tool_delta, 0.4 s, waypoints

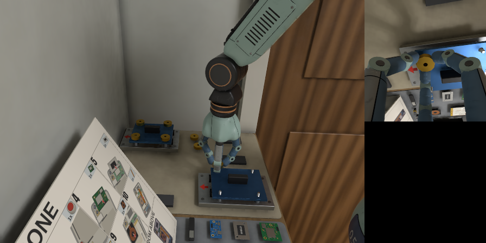R 101 460 582, 1 100 0, 76 -1 -65, 22, tips 0 -19 146, 17 10 146, -16 10 146. Base. Camera 519, 1 50 86, 100 -2 0

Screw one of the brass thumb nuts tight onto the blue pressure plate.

R500501508500500500485t500510495i487493493m513491493 B500500500
